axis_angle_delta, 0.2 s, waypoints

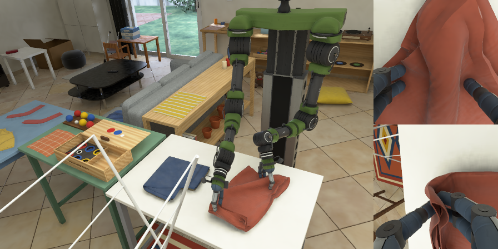R 821 -22 849, 46 8 -88, -87 -15 -47, 0, tips 0 -5 145, 12 10 148, -12 11 148. L 502 108 801, 0 0 -100, 73 69 0, 76, tips 0 46 146, 12 -47 146, -12 -48 147. Base. Camera 1599 426 1852, -69 -50 -52, -53 84 -9

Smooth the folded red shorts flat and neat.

right position: 0.1 0.0 0.0; rotation: 0.03 0.53 0.85 0.5; gripper: 0.1; thumb: 0.0 3.1 -2.0; index: 0.0 -2.7 -1.5; middle: 0.0 -2.6 -1.4
left position: 0.0 0.1 2.4; rotation: 0.73 -0.68 -0.01 0.2; gripper: 8.5; thumb: 0.0 0.7 0.0; index: 0.0 -0.5 0.0; middle: 0.0 -0.5 0.0
base: 0.1 0.0 0.0
